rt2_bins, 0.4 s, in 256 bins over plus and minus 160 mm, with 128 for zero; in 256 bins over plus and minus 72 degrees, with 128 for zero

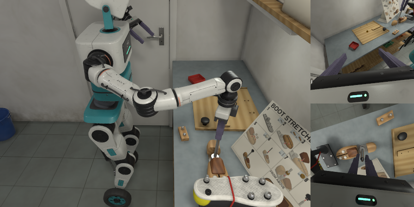R 576 -374 181, -1 0 -100, 39 92 0, 22. L 203 378 321, 74 -32 -59, -41 -91 -2, 128. Base. Camera 376 -1037 843, -8 79 -60, 100 7 -4

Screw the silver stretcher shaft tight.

0 128 128 128 128 128 149 211 128 128 128 128 128 128 0 128 128 128
